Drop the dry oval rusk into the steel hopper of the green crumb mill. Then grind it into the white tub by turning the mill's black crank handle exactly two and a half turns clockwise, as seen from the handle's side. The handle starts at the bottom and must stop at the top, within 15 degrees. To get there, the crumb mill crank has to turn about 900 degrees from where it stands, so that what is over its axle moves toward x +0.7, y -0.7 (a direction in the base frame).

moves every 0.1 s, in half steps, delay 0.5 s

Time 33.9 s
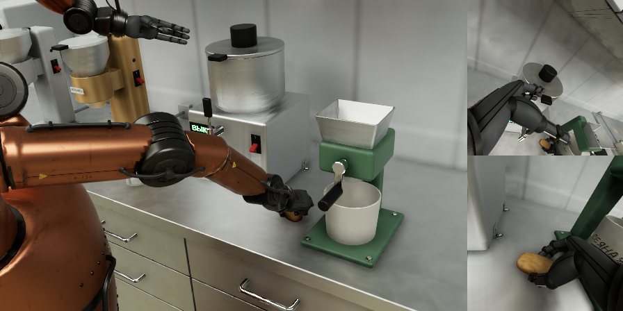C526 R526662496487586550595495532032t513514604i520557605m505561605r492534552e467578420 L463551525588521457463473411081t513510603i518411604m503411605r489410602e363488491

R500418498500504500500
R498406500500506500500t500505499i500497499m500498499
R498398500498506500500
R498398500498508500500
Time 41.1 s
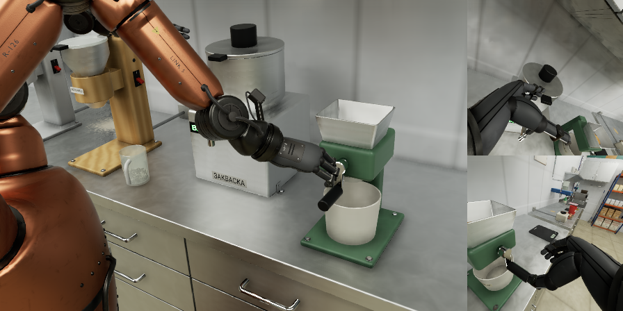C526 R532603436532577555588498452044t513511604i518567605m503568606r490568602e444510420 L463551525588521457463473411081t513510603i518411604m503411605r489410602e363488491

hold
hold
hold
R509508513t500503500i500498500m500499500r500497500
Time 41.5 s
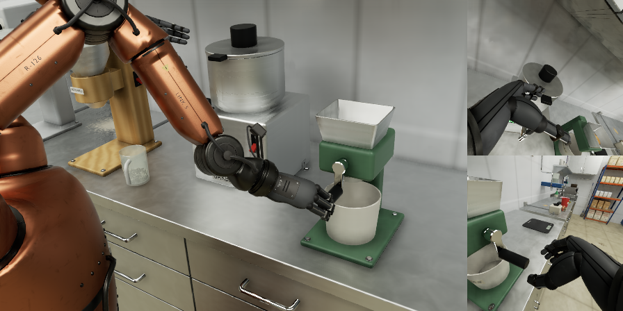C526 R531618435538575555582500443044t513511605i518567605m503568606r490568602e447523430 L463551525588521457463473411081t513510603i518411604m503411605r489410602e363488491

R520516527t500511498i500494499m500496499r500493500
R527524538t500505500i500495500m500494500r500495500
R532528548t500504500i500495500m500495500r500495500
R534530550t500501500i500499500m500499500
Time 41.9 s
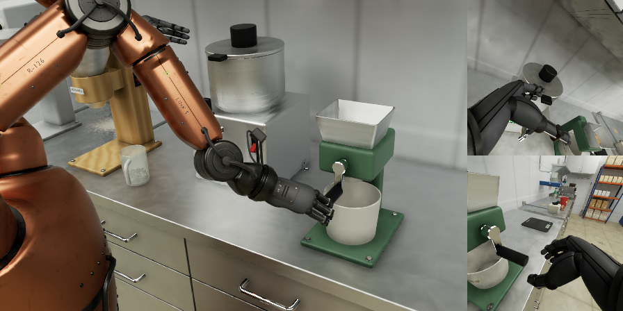C526 R531619435538574555582500443044t513511605i518567605m503568606r490568602e448525431 L463551525588521457463473411081t513510603i518411604m503411605r489410602e363488491

R534528548t501516497i500492499m500496499
R527524538t500504500i500497500m500498500
R520516529t501513497i500492499m500494499
R511508515t499492501i500503500m500500501
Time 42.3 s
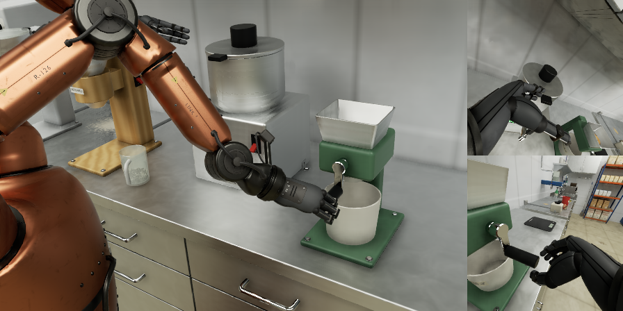C526 R536623441538574555582500443032t513518604i518562605m504563605r490563602e449529433 L463551525588521457463473411081t513510603i518411604m503411605r489410602e363488491

R502502504m500501500
Rt499490502i500505501
Rt500504501i500496501m500494500r500494500
Rt500503500i500498500m500499500
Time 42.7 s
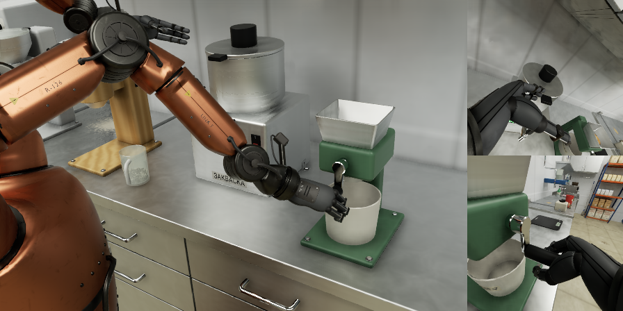C526 R542630451538575555582500443020t513526603i518557605m504560605r490560602e450540438 L463551525588521457463473411081t513510603i518411604m503411605r489410602e363488491

Rt502519495i500490498m500494499r500494500
Rt500504500i500494500m500495500r500495500
Ri500497500m500496500r500495500
Rt499497502i500497501m500496501r500496500
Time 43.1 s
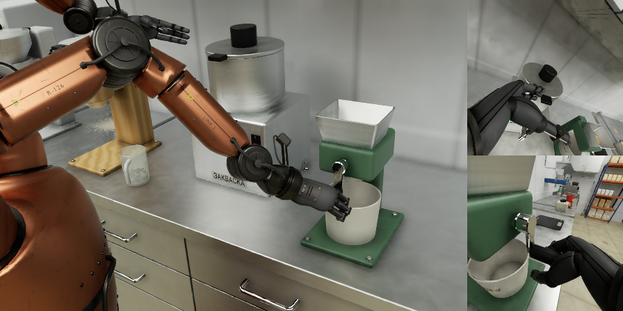C526 R543630452538574555582500443027t512520604i518559605m504559605r490560602e450542438 L463551525588521457463473411081t513510603i518411604m503411605r489410602e363488491

Rt500505499i500496499m500498500
Rt503523490i499486495m500493497
Rt501506498i500496499m500497499
Rt501512495i500493497m500495498
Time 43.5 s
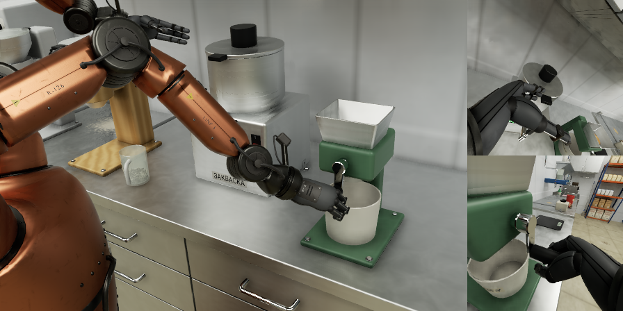C526 R543630452538574555582500443009t513531603i518551605m504553605r490552602e450542438 L463551525588521457463473411081t513510603i518411604m503411605r489410602e363488491

Rt501507498i500494498m500498500r500495500
Rt501501500i500497499m500500501r500494500
Rt501497501i500499500
Rt501497501r500497500
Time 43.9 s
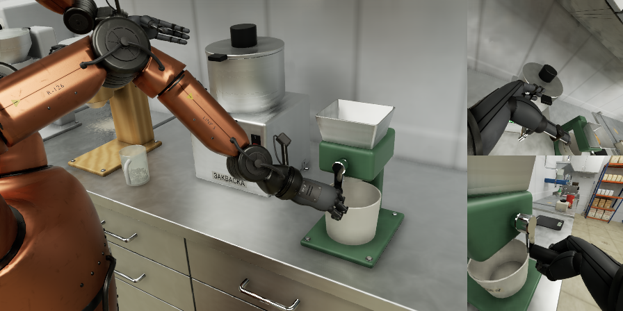C526 R543630452538574555582500443000t513538601i517545604m504547604r490549602e450542438 L463551525588521457463473411081t513510603i518411604m503411605r489410602e363488491

Rt500497501i500499500m500501500
R490502507
R477506516
R460496523t500495502i499503501m500502501r500506500
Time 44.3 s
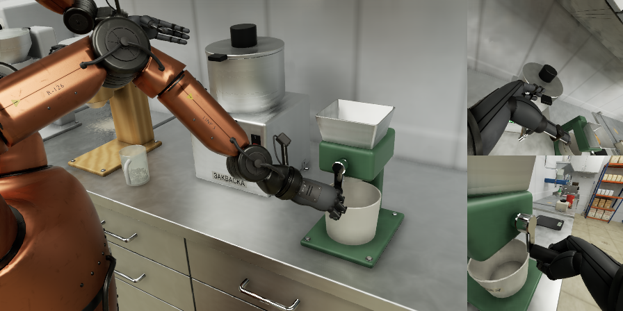C526 R543630452538574555582500443000t513538602i518546604m504546604r490545602e450542438 L463551525588521457463473411081t513510603i518411604m503411605r489410602e363488491

R444478526
R439454523e442456526
R445434514i500497499e441444516 L496498500
R458424503i500495499e454436499
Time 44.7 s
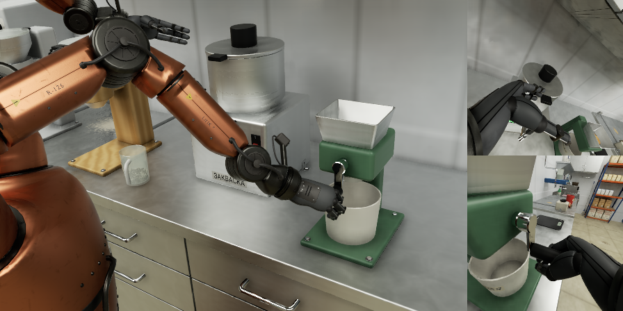C526 R542630453538574555582500443000t513535603i518547605m504547605r490543602e450542439 L463551525588521457463473411081t513510603i518411604m503411605r489410602e363488491

R475420492i500492498e467432484
R501420488i500490498e486440473
R529426490i500487497e506458467
R553442488i500486497e528480466
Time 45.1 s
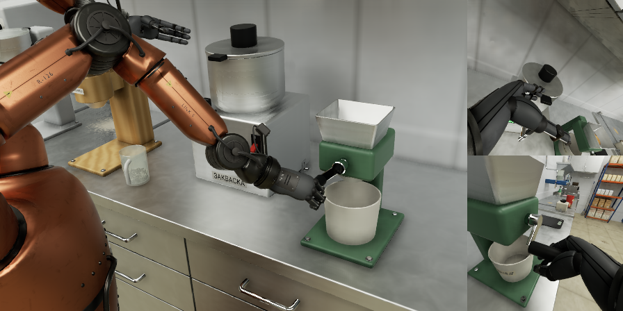C526 R532624457538574555582500443009t513530605i517554607m503549605r490548602e442537444 L464551525588522457463473411081t513510603i518411604m503411605r489410602e363488491

R573462487t502505499i500487496m500499499e546500465
R580488476t505514498i500491497e555514464
R579510462t507522497i500499499e559524464
R573532455500502500500t505529495i500505501e560532466 L508502497
